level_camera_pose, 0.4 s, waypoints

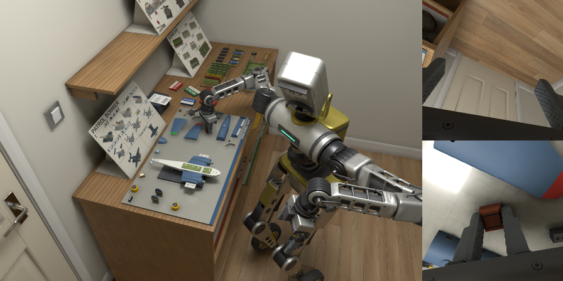R -52 1202 1408, 0 100 0, -46 0 89, 23. L 199 957 618, -34 94 -1, 3 0 -100, 110. Base. Camera 1228, -2 67 74, 100 3 0
R487800602500600500454500589023 L550739405466594499503500400110 B500500500

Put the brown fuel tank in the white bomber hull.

R482792587500600500419500559000
